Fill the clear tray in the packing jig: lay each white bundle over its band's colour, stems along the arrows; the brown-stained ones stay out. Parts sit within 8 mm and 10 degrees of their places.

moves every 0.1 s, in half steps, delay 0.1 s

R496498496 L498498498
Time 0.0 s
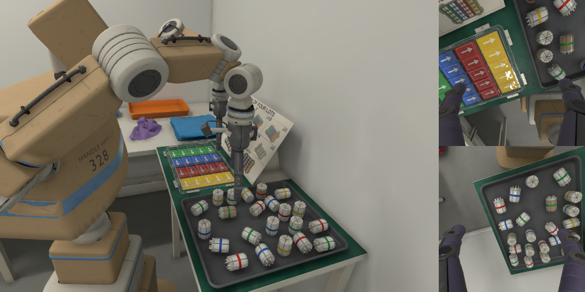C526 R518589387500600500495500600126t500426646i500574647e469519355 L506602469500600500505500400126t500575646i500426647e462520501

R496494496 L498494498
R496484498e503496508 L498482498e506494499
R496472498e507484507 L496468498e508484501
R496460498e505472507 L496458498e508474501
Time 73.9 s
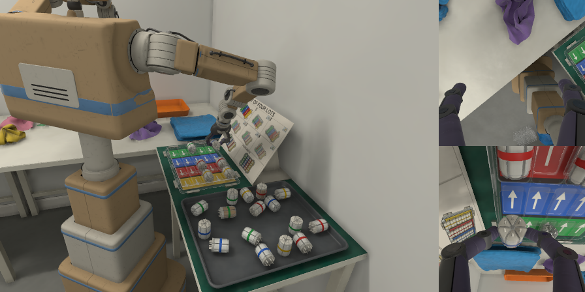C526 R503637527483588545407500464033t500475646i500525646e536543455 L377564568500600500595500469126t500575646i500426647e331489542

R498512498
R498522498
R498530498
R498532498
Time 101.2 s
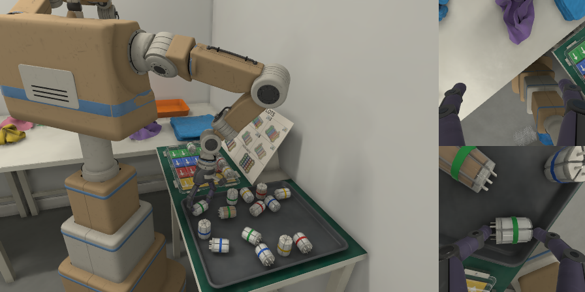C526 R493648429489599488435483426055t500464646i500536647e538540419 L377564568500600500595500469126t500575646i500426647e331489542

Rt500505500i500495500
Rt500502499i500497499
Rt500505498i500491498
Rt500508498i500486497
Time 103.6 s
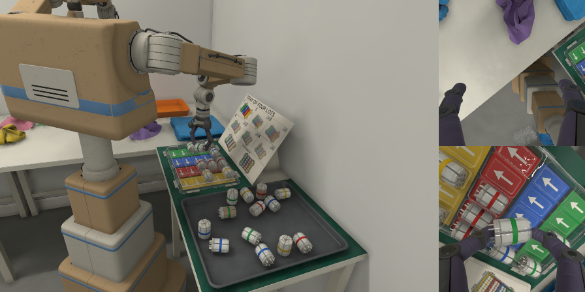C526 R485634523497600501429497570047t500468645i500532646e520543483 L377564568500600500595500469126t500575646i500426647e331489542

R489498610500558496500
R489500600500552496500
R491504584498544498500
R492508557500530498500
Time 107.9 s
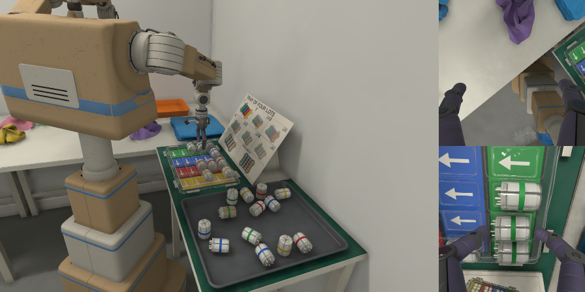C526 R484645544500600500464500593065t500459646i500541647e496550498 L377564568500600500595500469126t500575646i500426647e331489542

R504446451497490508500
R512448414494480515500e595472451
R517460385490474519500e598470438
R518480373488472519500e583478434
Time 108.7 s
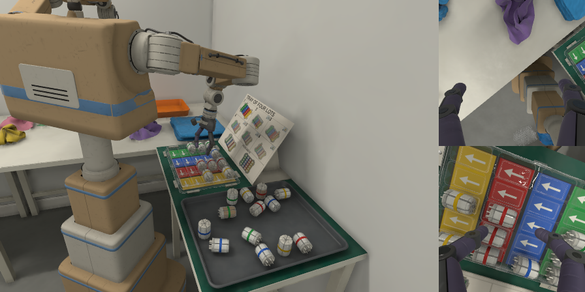C526 R489635500481597483434500575065t500459646i500541646e528542473 L377564568500600500595500469126t500575646i500426647e331489542

R515500369480470518500e532490446
R515498367480470516500
R515498367480470514500
R513500370478468515500
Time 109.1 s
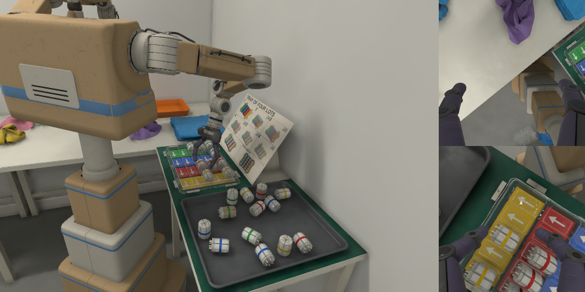C526 R492635472475591466419500558065t500459646i500541646e535541460 L377564568500600500595500469126t500575646i500426647e331489542

R513500372477468513500
R514498374479470510500
R511498372477470509500
R512498374477470509500
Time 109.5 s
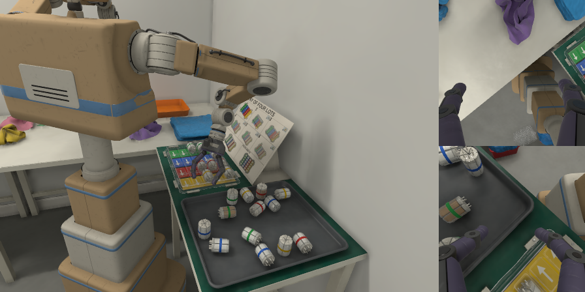C526 R496635443478581446407500538065t500459646i500541646e537543451 L377564568500600500595500469126t500575646i500426647e331489542

R511498372477470507500e500514484
R512500378478472505500e497516492
R510498390480474504500e495522493
R506498413484480502500
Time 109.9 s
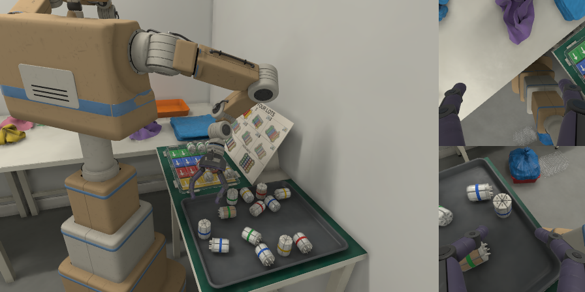C526 R499635417487570430402499517065t500459646i500541646e537546447 L377564568500600500595500469126t500575646i500426647e331489542

R503498439488486501500
R502498464492490501500
R500496484
R500496496
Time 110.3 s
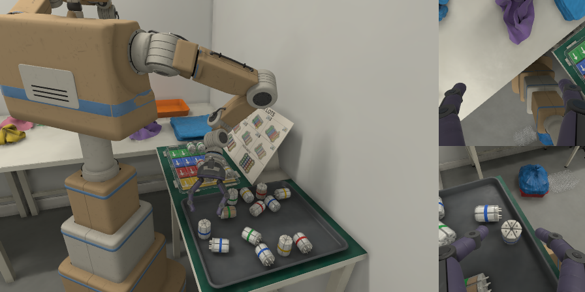C526 R500635408492566425400499510065t500459646i500541646e536549447 L377564568500600500595500469126t500575646i500426647e331489542

hold
R498498498
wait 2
R496498500
R496500502
hold
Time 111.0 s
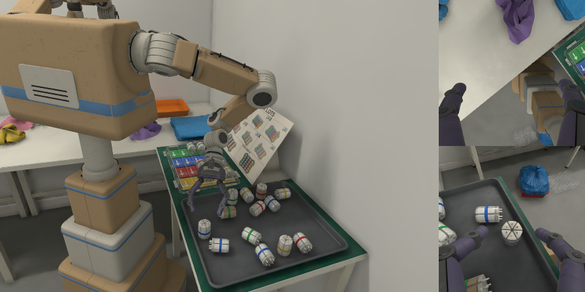C526 R500635408492566425400499510065t500459646i500541646e536549447 L377564568500600500595500469126t500575646i500426647e331489542

hold
hold
R496506496t500505500i500495500
R495518493
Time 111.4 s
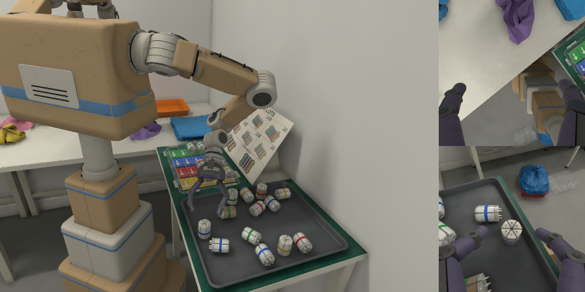C526 R499636408492566425400499510064t500460646i500540647e536550447 L377564568500600500595500469126t500575646i500426647e331489542

R497530488t500505500i500495500
R498536486502500498500t500501500i500499500
R496534486t500504500i500494499
R497526488t500503500i500497500
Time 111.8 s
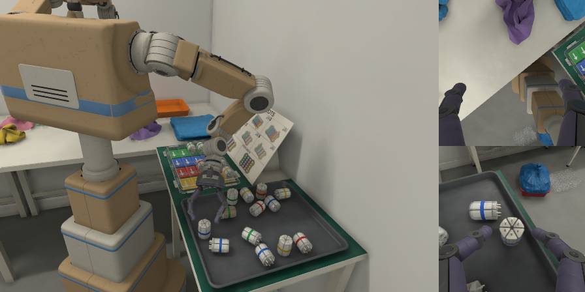C526 R499643405493566425400500510054t500464646i500535646e534555448 L377564568500600500595500469126t500575646i500426647e331489542

R497516492t500504500i500495500
R498508496t500501500i500500501
hold
R498498498500500500500t500499500i500501500
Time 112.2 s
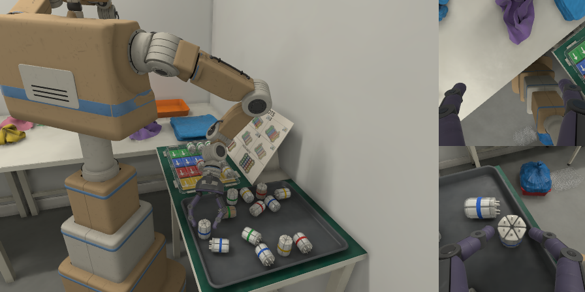C526 R499646404493566425400500510049t500467646i500533647e533557448 L377564568500600500595500469126t500575646i500426647e331489542

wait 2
Rt500504500i500495500
hold
Rt500504500i500495500
Rt500504500i500495500
Rt500504500i500495500
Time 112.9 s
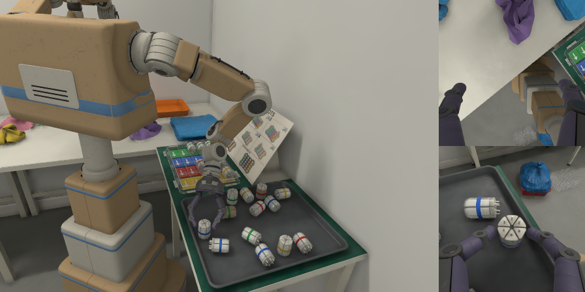C526 R499646404493566425400500510040t500471646i500528647e533557448 L377564568500600500595500469126t500575646i500426647e331489542

Rt500504500i500495500
Rt500501500i500497499
Rt500506498i500491497
Rt500510497i500484495
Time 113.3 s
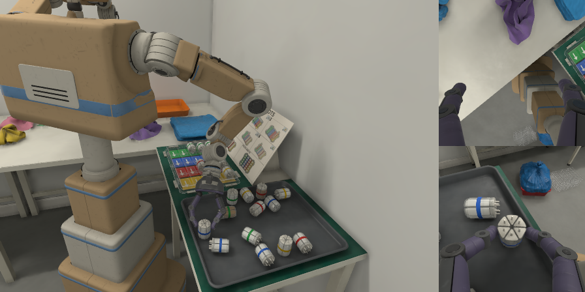C526 R499646404493566425400500510034t500473646i500524646e533557448 L377564568500600500595500469126t500575646i500426647e331489542

Rt500512496i500483494
R498490500t500512497i500482495
R496474504502498500500
R487462526510496499500
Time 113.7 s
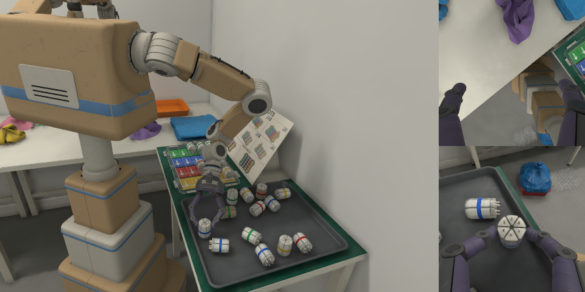C526 R499644405493566426400500509033t500474646i500524646e534555448 L377564568500600500595500469126t500575646i500426647e331489542

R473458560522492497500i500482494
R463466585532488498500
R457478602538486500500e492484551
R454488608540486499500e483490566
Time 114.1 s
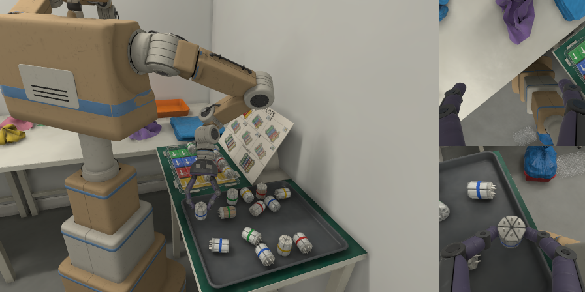C526 R491637425500583445400500500033t500474646i500524646e534551454 L377564568500600500595500469126t500575646i500426647e331489542

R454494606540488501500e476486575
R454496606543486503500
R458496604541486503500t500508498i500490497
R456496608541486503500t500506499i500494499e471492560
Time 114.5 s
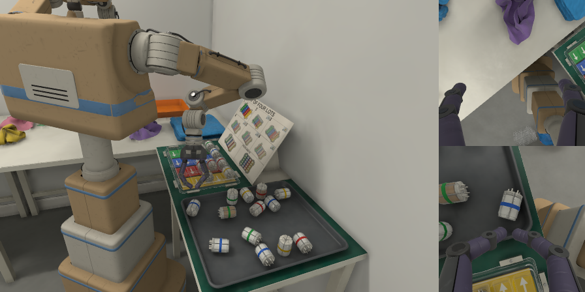C526 R483637447503595469400500491003t500486643i500506641e528549468 L377564568500600500595500469126t500575646i500426647e331489542

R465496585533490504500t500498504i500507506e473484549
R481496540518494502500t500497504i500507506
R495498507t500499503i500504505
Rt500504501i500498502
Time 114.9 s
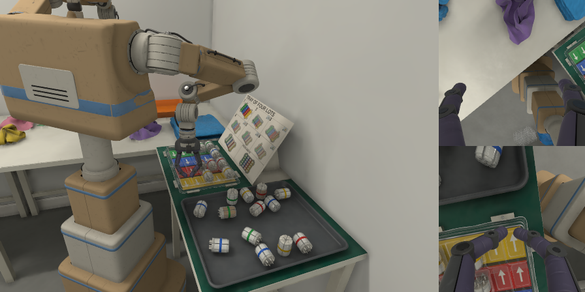C526 R479637459503599484401500486008t500486646i500511646e524547476 L377564568500600500595500469126t500575646i500426647e331489542

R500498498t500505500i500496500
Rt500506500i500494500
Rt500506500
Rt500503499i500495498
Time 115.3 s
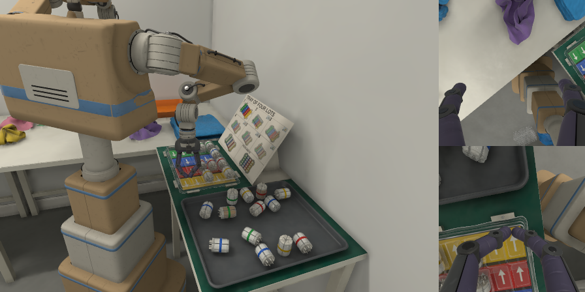C526 R479637459503599484401500486000t500492647i500507647e525547476 L377564568500600500595500469126t500575646i500426647e331489542

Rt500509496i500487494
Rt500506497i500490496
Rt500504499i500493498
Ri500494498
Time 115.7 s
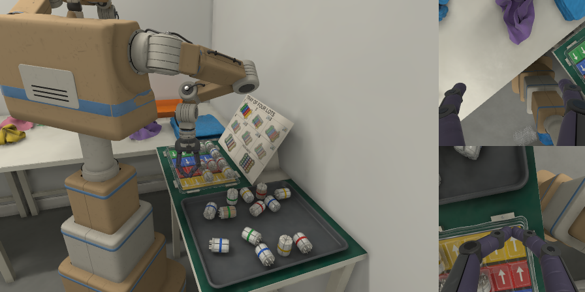C526 R479637459503599484401500486000t500493647i500505647e525547476 L377564568500600500595500469126t500575646i500426647e331489542

Rt500504498
Rt500503498i500495498
R498496498i500496498
R502484498500498500500t500494500i500505500
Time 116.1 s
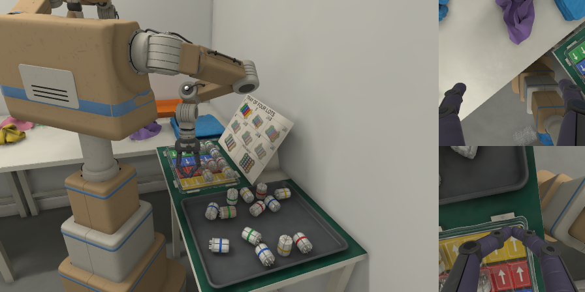C526 R479637459503599484401500486000t500492646i500506647e525547476 L377564568500600500595500469126t500575646i500426647e331489542

R510470501500494500500t500474502i500527502
R539458508502480500500t500458501i500544501
R572452516502464500500t500462499i500541499e547414452
R595454521502452500500e552402428
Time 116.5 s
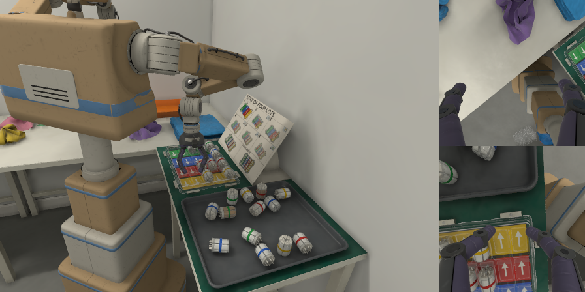C526 R491628462505599486406501466079t500450647i500546648e531536470 L377564568500600500595500469126t500575646i500426647e331489542

R605460524502446502500e552424391
R607468524502446502500t500498500i500504499
R612470525502444500500
R612472525502440500500
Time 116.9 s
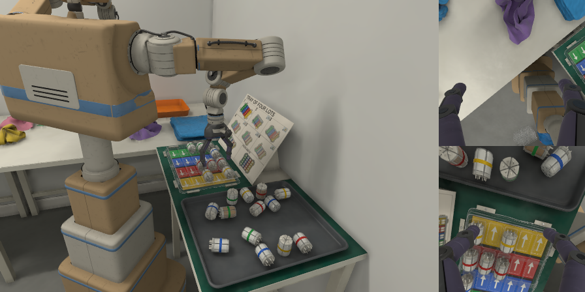C526 R511622467508599490423500436090t500446647i500553647e540525444 L377564568500600500595500469126t500575646i500426647e331490541

R612472527502438500500
R606470528502434500500
R596470529502430500500
R580468531502424500500
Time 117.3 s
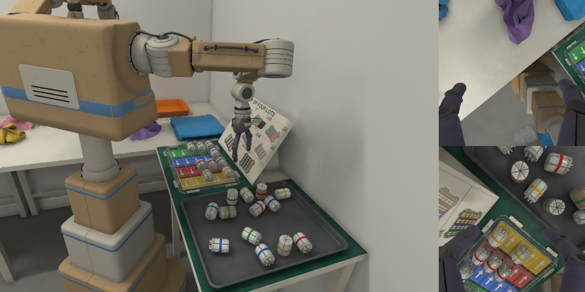C526 R535616473508600496463500407091t500446647i500553647e540525429 L377564568500600500595500469126t500575646i500426647e331490542

R556464532502420500500
R528462533500416500500
R500462532500414502500e498478518
R467464530500416502500e500476520
